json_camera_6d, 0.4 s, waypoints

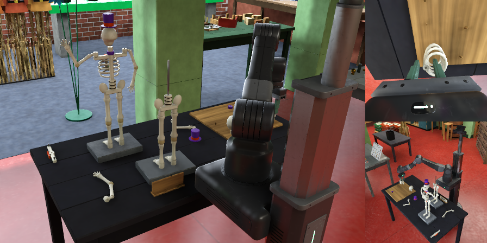R 442 -58 1806, -1 91 41, -53 -35 77, 35. Base. Camera 814, 3 -90 -44
{"arm": {"position": [0.442, -0.058, 1.806], "rotation": [-0.846, 0.208, -0.492, -0.534, -0.349, 0.770], "gripper": 0.035}, "base": [0.000, 0.000, 0.000]}

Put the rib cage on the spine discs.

{"arm": {"position": [0.442, -0.058, 1.806], "rotation": [-0.846, 0.208, -0.492, -0.534, -0.350, 0.770], "gripper": 0.000}, "base": [0.000, 0.000, 0.000]}
